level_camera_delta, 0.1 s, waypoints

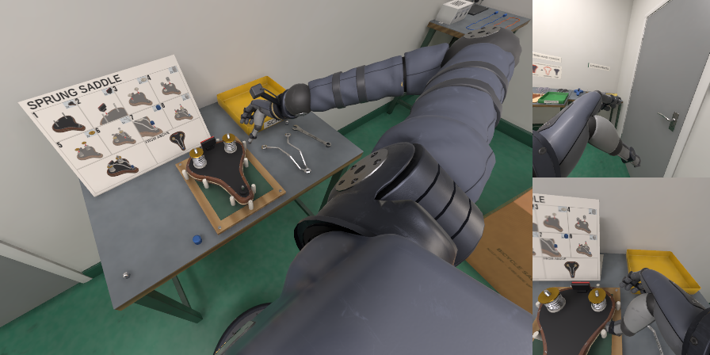R -59 479 540, -50 86 -11, -27 -3 96, 72, tips 15 4 125, 21 90 125, 4 92 125, -13 92 122, -28 95 107. L -578 211 -58, -71 50 50, 70 42 57, 96, tips 15 12 123, 21 -106 124, 4 -106 125, -13 -107 122, -28 -104 102. Base. Head -50 53. Camera 1416, 0 80 59, 100 0 0

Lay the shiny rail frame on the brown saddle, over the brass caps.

R510502502501484498493t500504500i500497500m500495500r500495500l500497501 L500500500 B500500500 E501500
